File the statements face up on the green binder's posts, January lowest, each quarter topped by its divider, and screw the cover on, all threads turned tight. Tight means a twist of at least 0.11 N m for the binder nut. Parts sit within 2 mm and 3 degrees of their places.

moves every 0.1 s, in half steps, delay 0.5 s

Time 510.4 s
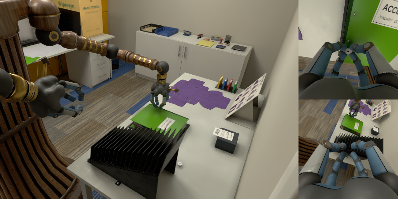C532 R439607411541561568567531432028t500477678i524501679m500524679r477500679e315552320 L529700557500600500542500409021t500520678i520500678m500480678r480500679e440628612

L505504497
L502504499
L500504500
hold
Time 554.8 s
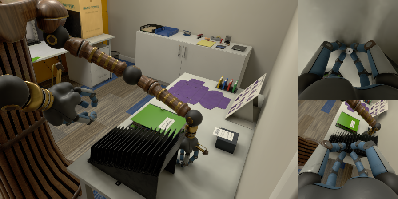C532 R453607402541561568567531432028t500477678i524501679m500524679r477500679e330552311 L558719450494600494496494400029t500524679i524500679m500476679r476500679e483626519

L499502503
Lt500498500i498500500m500502500r502500500
Lt500496500i496500500m500504500r504500500
Lt500496500i496500500r504500500
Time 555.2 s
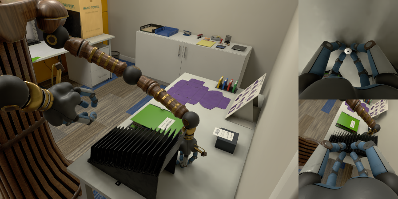C532 R453607402541561568567531433028t500477678i524501679m500524679r477500679e330552311 L558720449500600499496499400029t500524679i524500679m500476678r476500679e483627520

Lt500496500i496500500m500504500r505500500
Lt500500499i499500500m500501500r501500500
Lt500497498i495500497m500505497r505500497
Lt500495497i491500495m500509495r509500495
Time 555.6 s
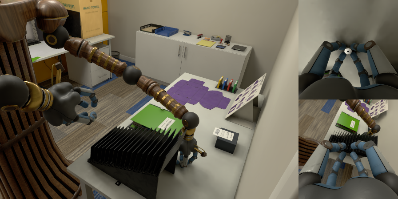C532 R453607402541561568567531432028t500477678i524501679m500524679r477500679e330552311 L558720449500600500496500400025t500522679i522500679m500477679r478500679e483627519

Lm500508496r508499496
hold
hold
L498486504
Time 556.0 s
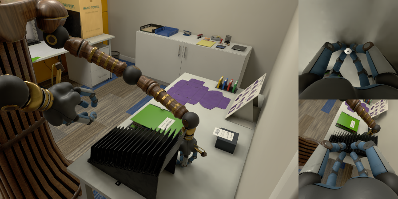C532 R453607402541561568567531432028t500477678i524501679m500524679r477500679e330552311 L558720449500600500496500400022t500521678i521500679m500479679r480500679e483627519

L499470510
L504454532500496500500e511480531
L505446557500490500500
L505446578498488501500
L502452589498486501500
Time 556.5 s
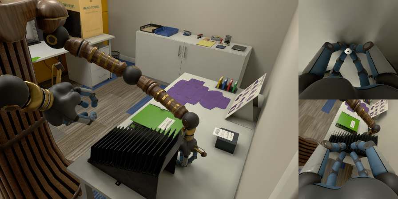C532 R453607402541561568567531432028t500477678i524501679m500524679r477500679e330552311 L558720449500600500496500400020t500520678i520499678m500480678r481501678e483627520

L500458594500484500500e499492579
L499464595501484502500i493501497m501506497e494492575
L496470599501486502500e489498573
L493476601501486502500e484500573
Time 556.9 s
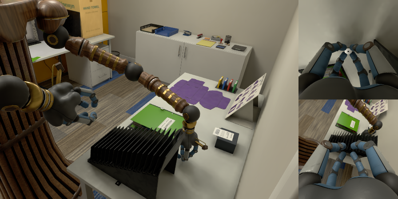C532 R453607402541561568567531433028t500477678i524501679m500524679r476500679e330552311 L559710457500600500500500400020t500520678i520499678m499480678r481501678e485624534

L493480601501484502500e480498574
L491484602499484503500
L489488603499484503500
L488492601501484502500e470504565
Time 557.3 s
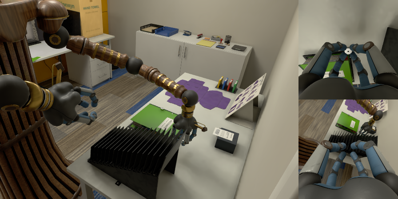C532 R453607402541561568567531433028t500477678i524501679m500524679r477500679e330553311 L559701478501600500512499401020t500520678i520500678m500480678r481501678e483624553

L486496600500486500500e471504562
L484496601500486500500e467506560
L481500600501484502500e465508556
L478504600501484502500e463508553
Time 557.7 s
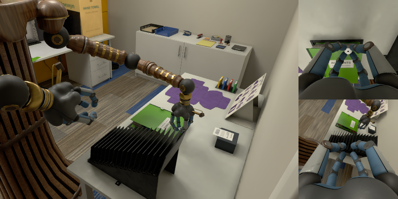C532 R453607403541561568567531433028t500477678i524501679m500524679r476500679e330553311 L558697500500600499523499403020t500520678i520500678m500480678r481500678e477625571

L475508597501486502500i492502496m502506497e460512550
L472510592500486500500e457512550
L468512569
L470510545502496499500
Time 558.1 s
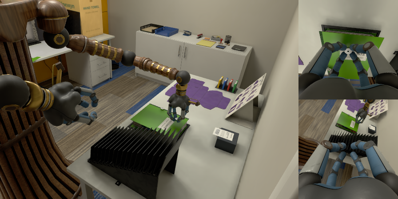C532 R453607403541561568567531433028t500477678i524501679m500524679r477500679e330553311 L555696522501600499534499406020t500520678i520500678m500480678r481500678e469627586

L482506522503498501500
hold
hold
L499498498i492500496m500506497r507500496
